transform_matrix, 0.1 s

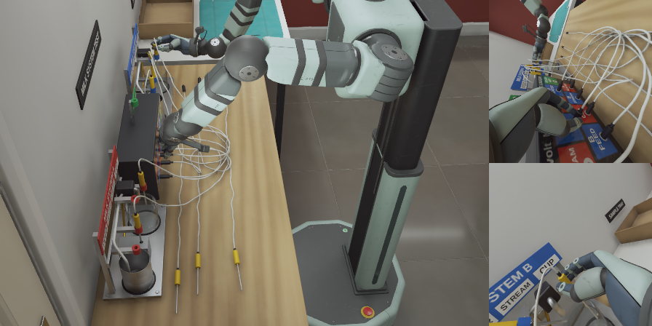R 622 -423 155, 89 46 -2, 46 -89 -1, 10, tips 15 27 104, 20 50 106, 6 50 105, -9 36 47. L 574 53 99, 33 0 -94, -3 100 -1, 1, tips 14 -31 104, 13 -53 106, 6 -36 55, -8 -32 49. Base. Camera 437 1113 1039, -6 -73 -68, -100 7 1
right matrix: 0.026 0.459 0.888 0.622 -0.003 -0.888 0.459 -0.423 1.000 -0.015 -0.021 0.155; gripper: 0.010; thumb: 0.015 0.027 0.104; index: 0.020 0.050 0.106; middle: 0.006 0.050 0.105; ring: -0.009 0.036 0.047
left matrix: -0.944 -0.028 0.330 0.574 -0.029 1.000 0.000 0.053 -0.330 -0.009 -0.944 0.099; gripper: 0.001; thumb: 0.014 -0.031 0.104; index: 0.013 -0.053 0.106; middle: 0.006 -0.036 0.055; ring: -0.008 -0.032 0.049
base: 0.000 0.000 0.000

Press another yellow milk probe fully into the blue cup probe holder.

right matrix: 0.026 0.459 0.888 0.611 -0.003 -0.888 0.459 -0.427 1.000 -0.015 -0.022 0.158; gripper: 0.012; thumb: 0.014 0.026 0.103; index: 0.020 0.053 0.105; middle: 0.006 0.053 0.104
left matrix: -0.945 -0.005 0.328 0.561 -0.007 1.000 -0.006 0.051 -0.328 -0.008 -0.945 0.097; thumb: 0.015 -0.031 0.103
